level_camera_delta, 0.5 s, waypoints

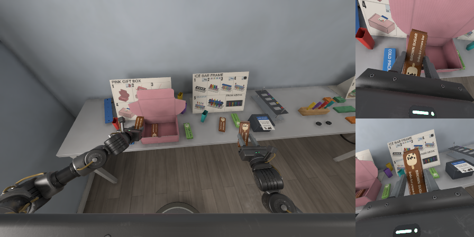R 335 538 331, 0 15 99, 100 0 0, 46. L -229 590 417, 10 59 80, 99 0 -12, 45. Base. Head 0 50. Camera 1619, 0 77 64, 100 0 0

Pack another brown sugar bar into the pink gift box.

R501501501500500500494 L652555577456477501495 B500500500 E499500
